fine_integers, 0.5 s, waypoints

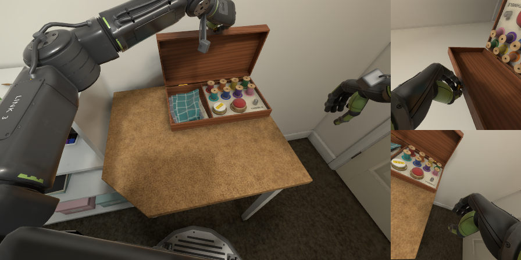R 472 -317 175, 1 0 -100, 100 9 1, 30, tips 15 24 125, 21 69 125, 4 69 125, -12 70 122, -28 71 109. L 724 38 281, 76 28 -59, -35 94 0, 4, tips 15 -35 124, 22 -59 126, 4 -49 124, -13 -48 122, -27 -51 109. Base. Head 9 52. Camera 98 10 513, 61 9 -79, 15 -99 0
47248,-31718,17547,21209,23145,90,3010,1465,2413,12453,2117,6944,12534,427,6902,12540,-1246,7002,12187,-2783,7135,10944,72447,3820,28143,-3934,21677,1993,448,1463,-3461,12408,2185,-5871,12602,422,-4946,12405,-1258,-4840,12193,-2730,-5070,10941,0,0,0,1512,9015

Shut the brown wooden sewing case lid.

47203,-31747,17552,21209,23141,97,3013,1469,2401,12455,2114,6917,12532,431,6889,12541,-1241,6968,12183,-2777,7154,10945,69852,2736,27950,-3955,21502,1941,0,1784,-5367,11707,2001,-4277,12004,441,-4753,12327,-1254,-4776,12184,-2717,-5039,10938,0,-2,-1,1506,9014
